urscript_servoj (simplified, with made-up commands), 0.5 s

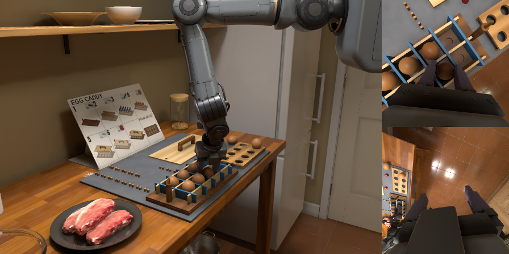R joints 153 4 -134 116 -29 42 -159, 390 -29 443, 0 0 -100, 0 -100 0, 94. L joints -6 95 -105 114 50 -19 -92, 72 534 69, 45 13 -89, 27 -96 0, 44. Torso joints 775. Base. Camera -992 520 559, 95 6 -30, 6 -100 -1
right: servoj([2.6717, 0.0617, -2.3447, 2.0314, -0.5127, 0.7400, -2.7794])
right: rq_move(0)
left: servoj([-0.0973, 1.6650, -1.8244, 1.9973, 0.8754, -0.3317, -1.6036])
left: rq_move(136)
set_torso([0.775])
set_base([0.000, 0.000, 0.0000])

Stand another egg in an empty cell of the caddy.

left: servoj([-0.1067, 1.7154, -1.8273, 2.0510, 0.8864, -0.3227, -1.6186])
